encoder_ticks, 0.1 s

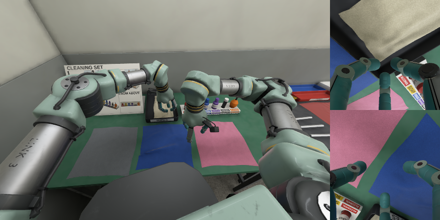R joints 87 48 -76 135 -134 137 139, 345 -233 97, -3 -14 -99, 23 96 -14, 64, tips 0 -40 147, 34 20 147, -34 20 147. L joints 98 -11 -102 57 -96 81 28, 547 -186 77, 6 -24 -97, 96 -24 12, 19, tips 0 19 147, 14 -9 147, -14 -9 147. Torso joints 266. Base. Head -17 43. Camera 105 -27 506, 70 -21 -69, -30 -96 0
3037,2600,1182,3588,524,3611,3628,64,0,-40,147,34,20,147,-34,20,147,3168,1918,882,2694,955,2967,2368,19,0,19,147,14,-9,147,-14,-9,147,266,0,0,2048,1852,2537

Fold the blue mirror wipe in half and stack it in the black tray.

3038,2600,1182,3588,523,3611,3628,64,0,-40,147,34,20,147,-34,20,146,3212,1956,880,2762,962,3000,2351,55,0,36,146,30,-19,147,-31,-18,147,266,0,0,2048,1851,2537
